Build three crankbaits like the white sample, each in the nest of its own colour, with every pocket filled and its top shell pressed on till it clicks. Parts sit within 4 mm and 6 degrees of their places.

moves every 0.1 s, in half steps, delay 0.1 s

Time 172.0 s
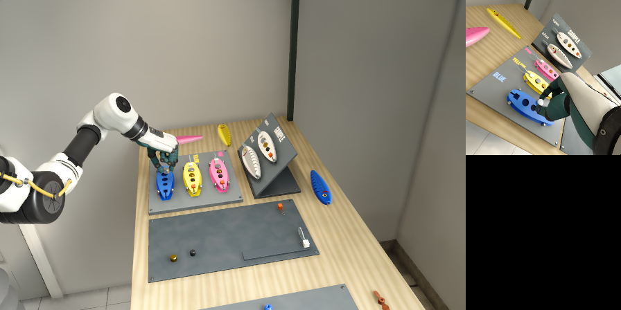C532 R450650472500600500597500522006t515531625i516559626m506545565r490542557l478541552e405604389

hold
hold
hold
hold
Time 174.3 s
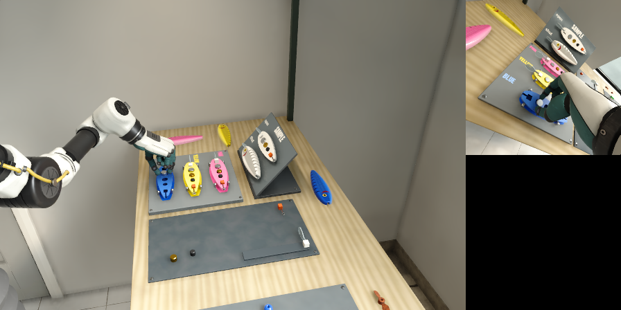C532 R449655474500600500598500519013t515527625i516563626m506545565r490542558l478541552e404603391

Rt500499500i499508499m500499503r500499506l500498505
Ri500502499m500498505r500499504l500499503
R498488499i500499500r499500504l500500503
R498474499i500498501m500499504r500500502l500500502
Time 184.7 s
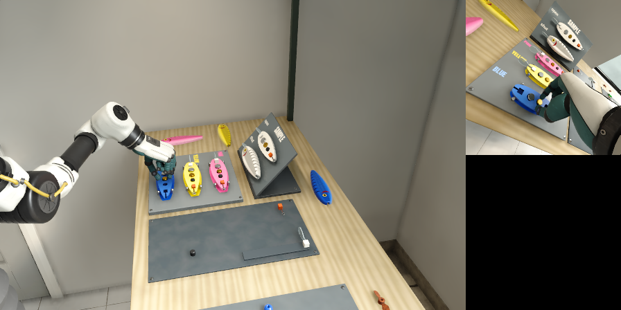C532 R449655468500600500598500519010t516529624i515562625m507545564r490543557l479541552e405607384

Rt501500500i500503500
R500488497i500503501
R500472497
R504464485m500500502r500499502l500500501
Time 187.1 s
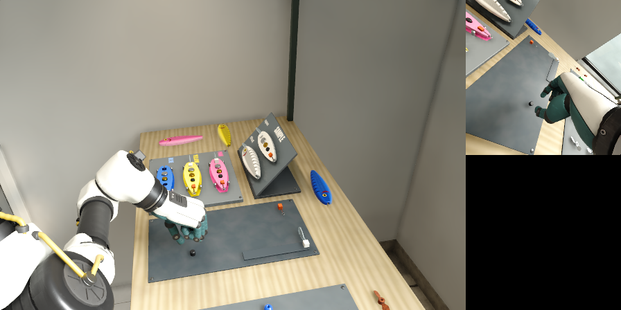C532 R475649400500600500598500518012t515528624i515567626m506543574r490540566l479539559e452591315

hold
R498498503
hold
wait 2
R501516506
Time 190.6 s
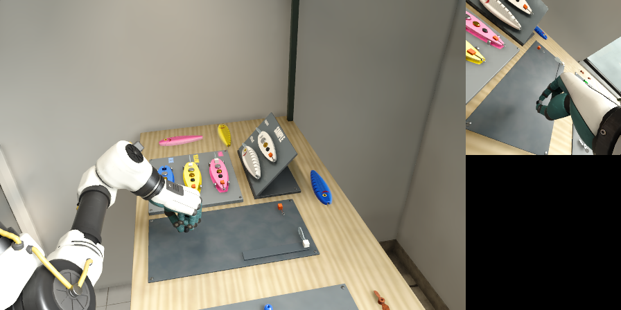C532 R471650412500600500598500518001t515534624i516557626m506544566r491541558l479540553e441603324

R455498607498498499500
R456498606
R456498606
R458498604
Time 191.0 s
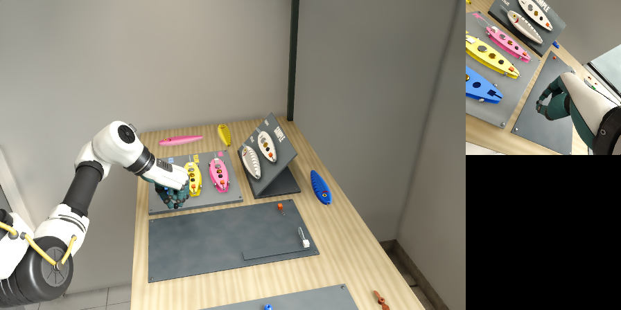C532 R462650433500600499598500519001t515534624i516557626m506545565r490542557l478541552e422614348

R457498602
R456496603
R459500593
R468510572
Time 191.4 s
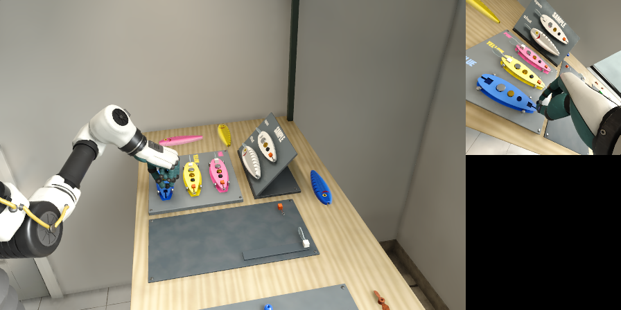C532 R454650454500600499598500519001t515534624i516557626m506545565r490542557l478541552e410612369

R479512545
R489506520
hold
hold
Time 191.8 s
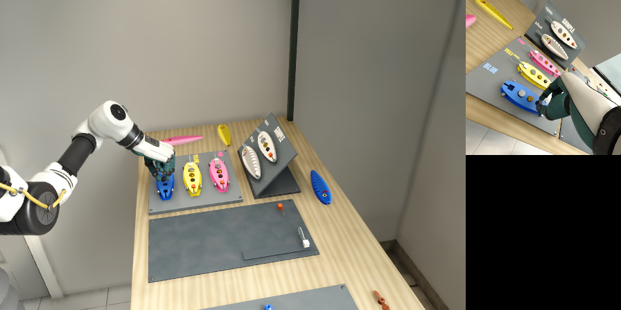C532 R450652462500600499598500519001t515534624i516557626m506545565r490542557l478541552e406609379

hold
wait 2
R500496497
R501496496
hold
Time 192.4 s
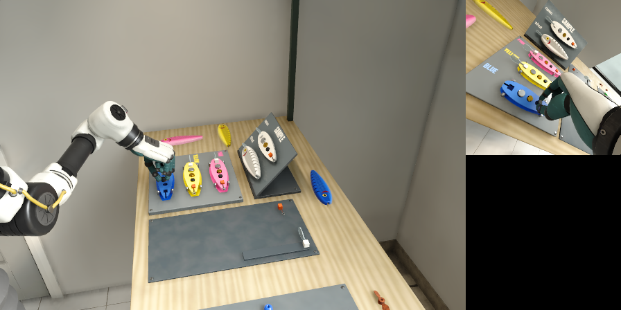C532 R450652462500600500598500519001t515534624i516557626m506545565r490542557l478541552e406609379

hold
R497496498
hold
hold
R500504497
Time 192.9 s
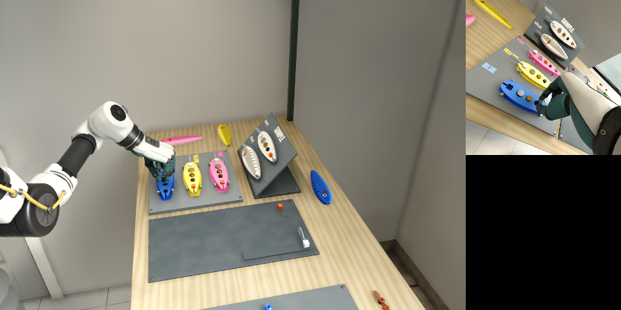C532 R451652461500600500598500519001t515534624i516557626m506545565r490542557l478541552e406609379

R501510498
R501512498
R500508500
R498504499
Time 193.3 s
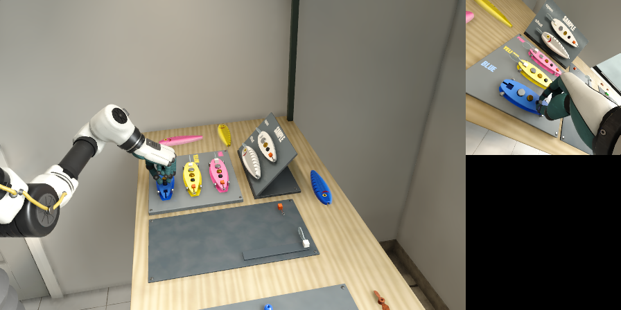C532 R451654461500600500598500519001t515534624i516557626m506545565r490542557l478541552e406609379

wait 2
Rt501505498i501494498r500501500
Rt500502500i500498500r500501500
Rt500499500i500501500r500499500
Rt500497500i500503500r500499500
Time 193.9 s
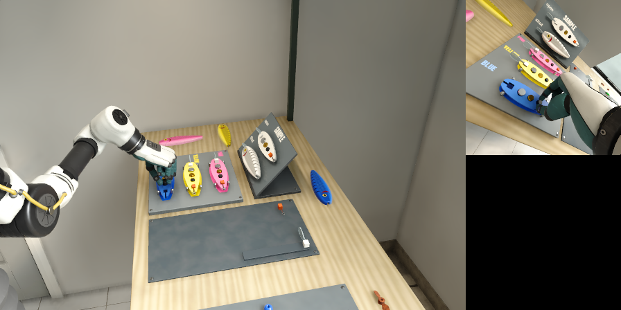C532 R451655461500600500598500519002t515534624i516557626m506545565r490542557l478541552e406609378

Rt500495500i499505500
Rt500494500i499509500m500499503r500500502l500499503
Rt500497500i499510499m500499505r500501504
Ri499509499m500501504r500499506
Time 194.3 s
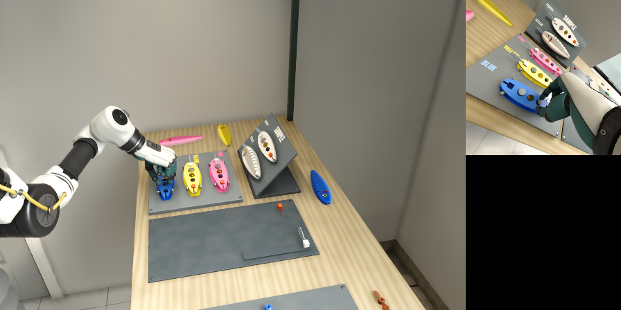C532 R451655461500600500598500519009t515529625i515561626m506544566r490541558l478541553e406609378

R498494499i499503500m500501504r500499503l500500502
R498480499i500499501m500500502r500500502
R502466497i500497501m500500502r500500502l500500502
R525464492m500500502
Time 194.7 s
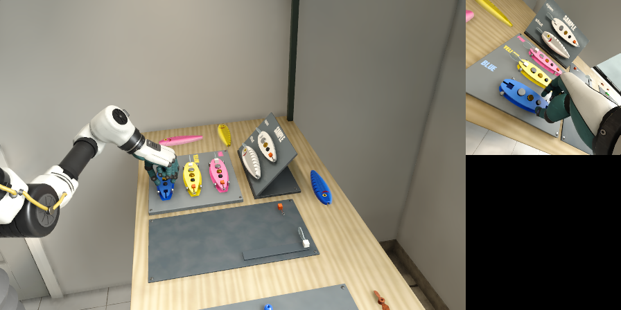C532 R451654461500600499598500519014t515528624i515569625m507544571r490540563l478540556e406609378

R551474482i500498500r500500502l500500502
R580486474r500500502
R597492468m500500501l501500501
R607496465
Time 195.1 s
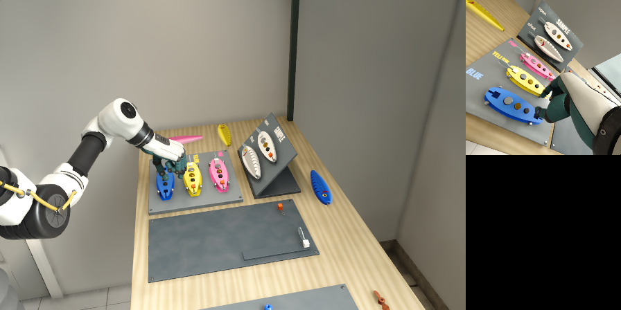C532 R460649459500600500598500519013t515528624i515566626m507544573r490541565l478540558e413609377

R608496464502498501500m500499501l501499501
R606496464
R604496466
R606498464
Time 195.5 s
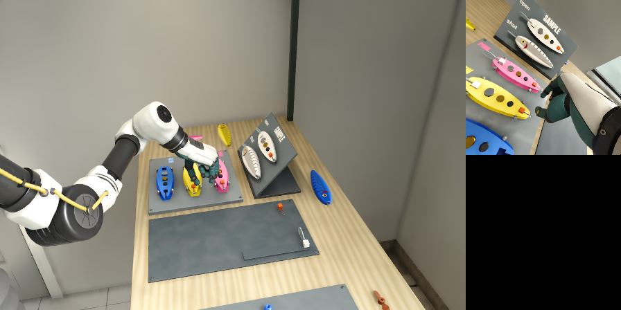C532 R482649452499600500598501519012t515528624i515566626m507544574r490540566l479539559e430606371

R606496464
R607496465
R606496467
R604496466
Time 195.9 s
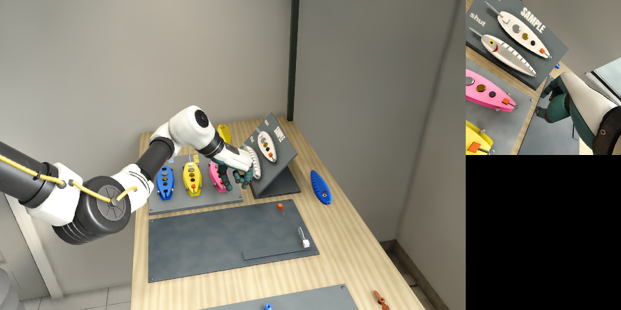C532 R506649445499600500598501520012t515528624i515566626m507543574r490540566l479539559e447598367

R600496465500498497500
R583496469
R563496479
R533496488
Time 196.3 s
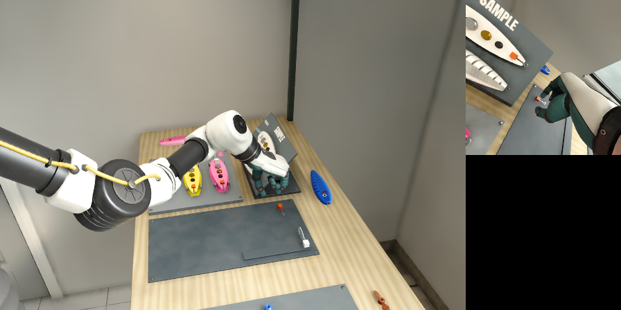C532 R524650440500600500598500520012t515528624i515566626m507543574r490540566l479539559e452593368

hold
hold
hold
hold
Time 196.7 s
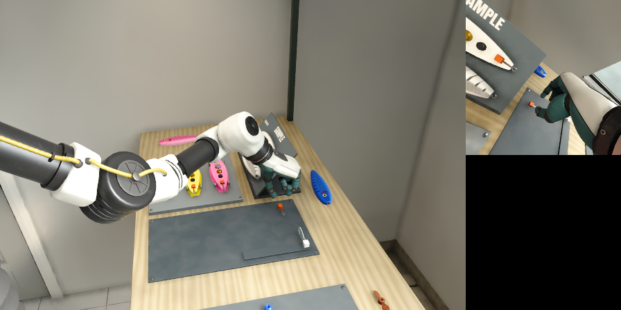C532 R529649438500600500598500520012t515528624i515566626m507543574r490540566l479539559e454591369

hold
R496496499
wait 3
R498514503500502500500
R496532505
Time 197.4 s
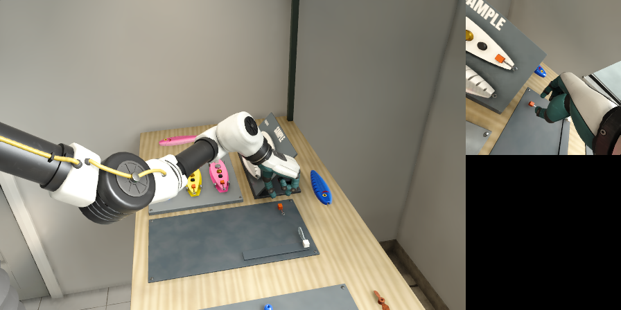C532 R528650438500600500598500520012t515528624i515566626m507543574r490540566l479539559e453591370

R495540503
R496532502
R497524500
R498518499
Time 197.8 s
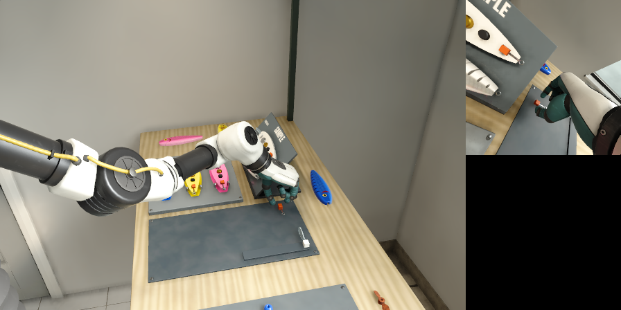C532 R528657439500600500598500520012t515528624i515566626m507543574r490540566l479539559e451592375

R497508498
hold
hold
hold
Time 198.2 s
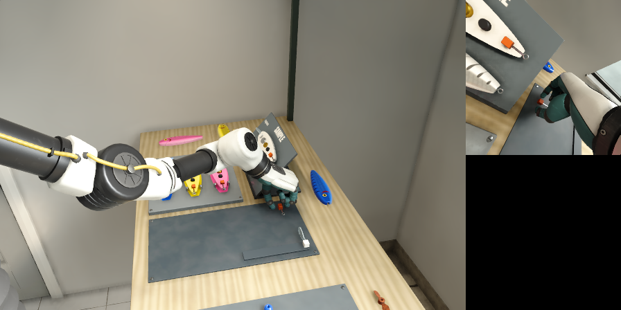C532 R528660439500600500598500520012t515528624i515566626m507543574r490540566l479539559e450592377

hold
hold
R500494497
hold
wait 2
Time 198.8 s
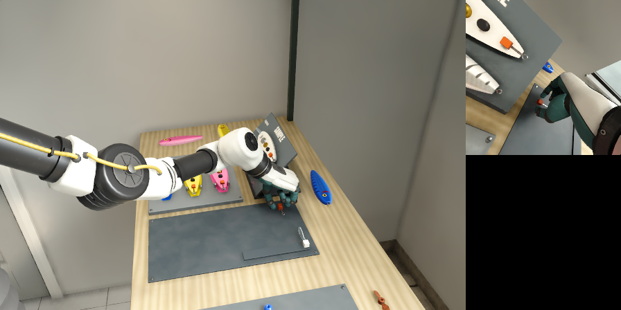C532 R528660439500600500598500519012t515528624i515566626m507543574r490540566l479539559e450591377

Rt500505500i500493500
hold
Rt500505500i501493500
Rt500505500i501493500
Rt500504500i501493500
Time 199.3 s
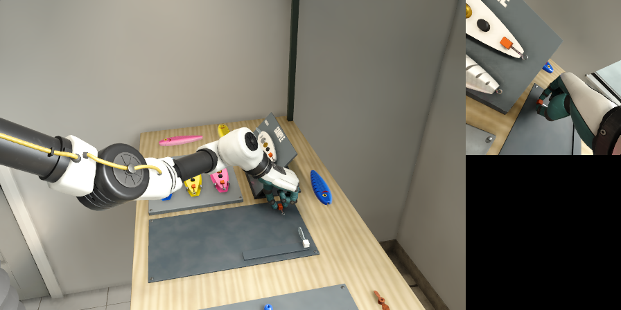C532 R528660439500600500598500519002t515533624i516558626m507543574r490540566l479539559e450591377

Rt500505500i501493499
R497496498500502500500t501503499i501494498r500500499
Rt501508497i501491496m500500497r500500497l500500498
R497494498i501492497
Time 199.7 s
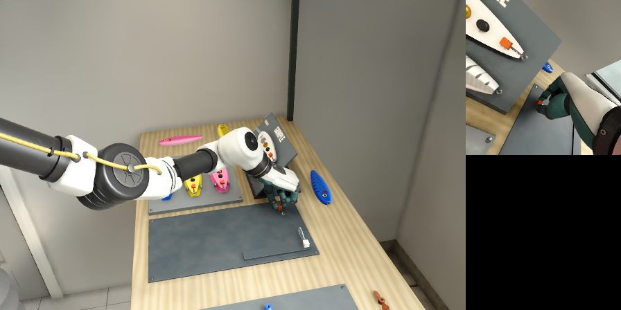C532 R528660439500600500598500519001t515534625i516555626m507543574r490540566l479539559e450591377

R497480498t501511497i501491497m500500497r500500497l501500497
R496462499t501509498m500500497r500500497
R483446502m500500497r500500497l501501498
R463440504i502490497m500500497r500500497l500500498
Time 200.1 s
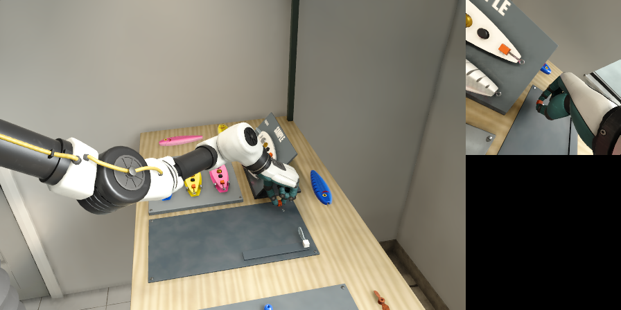C532 R527654440500600500598500519000t515534625i516555626m507544569r490540562l479540556e451592373

R433456510
R404478518m500500497r500501497l500501498
R387494523
R384496523
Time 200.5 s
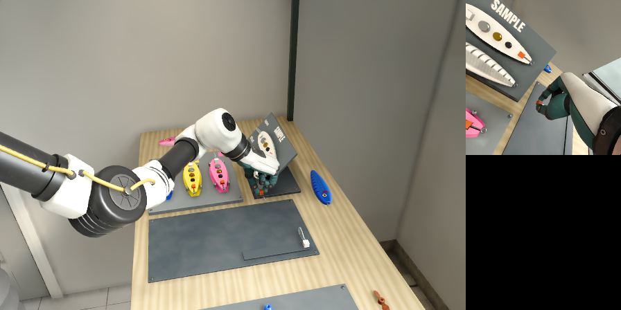C532 R514649442500600500598500519000t515534625i517555626m507544566r490541559l479540553e450596367

R384498523
R387498523i501491497m500501499r499501499l500500499
R387496523
R389496521
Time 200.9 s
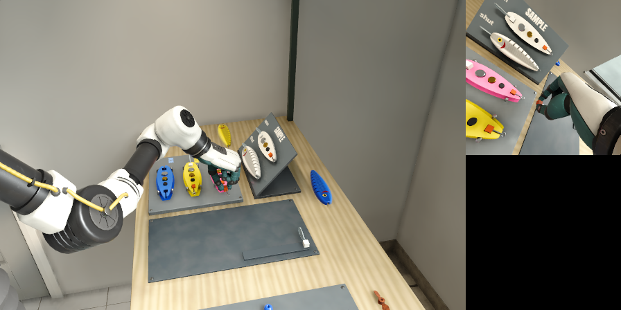C532 R491649446500600500598500518000t515534625i517555626m507544565r490542558l479541552e439604365

R386498521
R387498523
R386498524
R390498522500498500500
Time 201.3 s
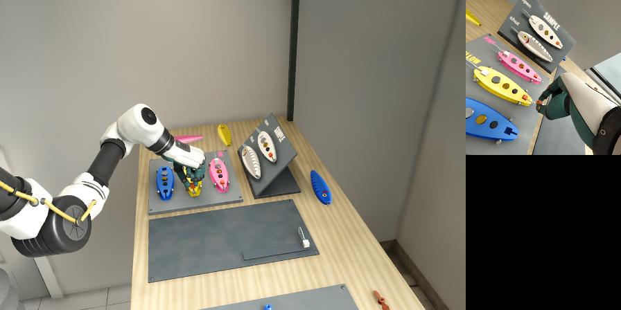C532 R466649451500600500598500519000t515534625i516555626m507545564r490542557l478541552e419611369

R409506517
R433514513
R464514507
hold
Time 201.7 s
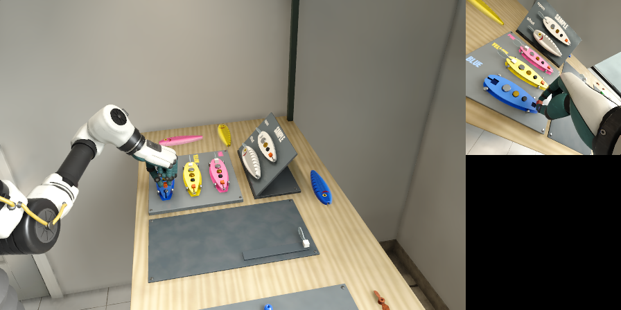C532 R452651454500600500598500519000t515534625i516555626m507545564r490542557l478541552e407612371

Rt502509497
hold
hold
hold
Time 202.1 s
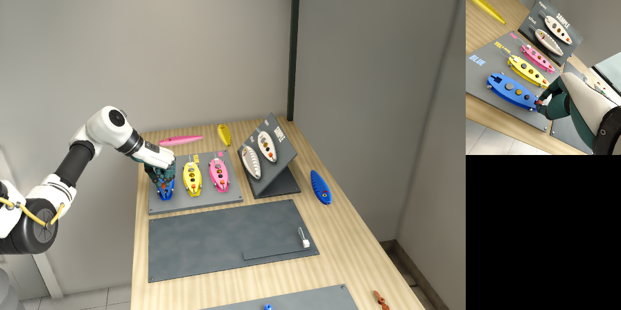C532 R452651454500600500598500519000t515534624i516555626m507545564r490542557l478541552e407612371

hold
R498498499
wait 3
R500504500500504497500
R501510498502508494500
R501514498
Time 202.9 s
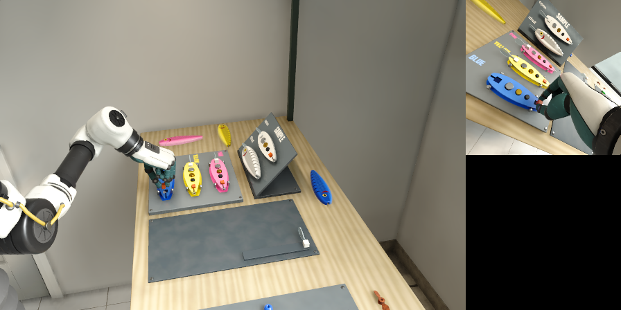C532 R452652454501600500598499518000t515534624i516555626m507545564r490542557l478541552e407612372

R498512499500504497500
hold
hold
R498498499
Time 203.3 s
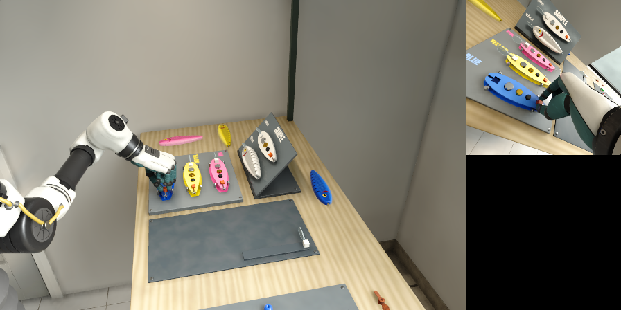C532 R453655454503600500599497515000t515534624i516555626m507545564r490542557l478541552e406612372

hold
hold
Rt501505499i501496499
Rt499500500i500499500
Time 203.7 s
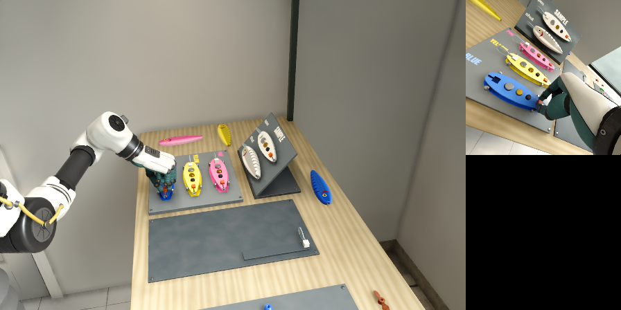C532 R453655454503600500599497515000t515534624i516555626m507545564r490542557l478541552e407612372

Rt500498500i500502500
Rt500496500i499504500
Rt501490500i499513499m500499502r500500502l500500502
Rt500491500m500499505
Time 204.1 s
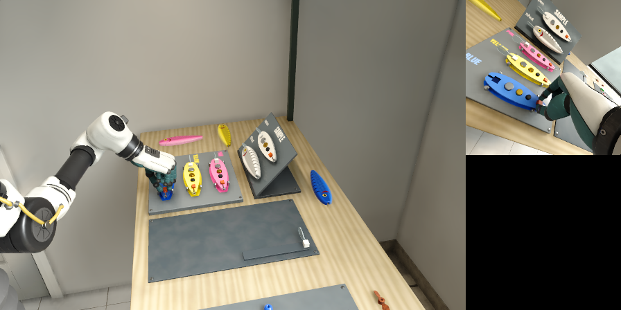C532 R453655454503600500599497515004t515532625i516557626m507545564r490542557l478541552e407612372

Rt500497500i499507499r500499506l501499505
Rt500502500l500499503
R498488499i500499500m500500502r500500503l500500503
R498472499i500499500m500500502r500500502l500500502
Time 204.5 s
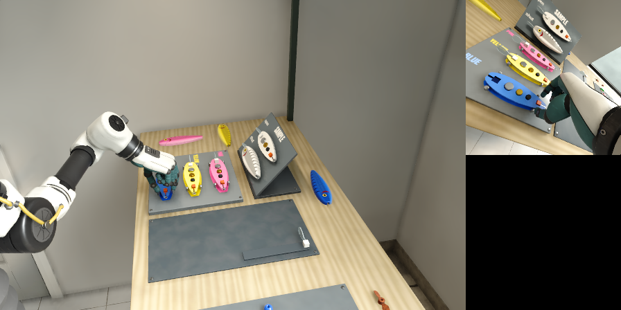C532 R453655454503600500599497515014t515526625i515567625m507543569r490541563l478540557e407612372

R511464493r500500502
R532468479503498500500m499500502
R558480462504498501500m499500502l501500501
R578490450503498502500m500500502r500499501
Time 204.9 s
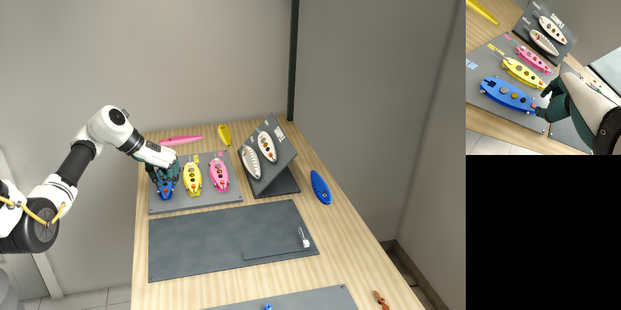C532 R455650453503600500599497515013t515527625i515567626m507543571r490541565l478540558e409612371

R591494444503496502500m500500502
R595496442504496501500l500499501
R593496441504496501500
R593496441504498501500m500501501
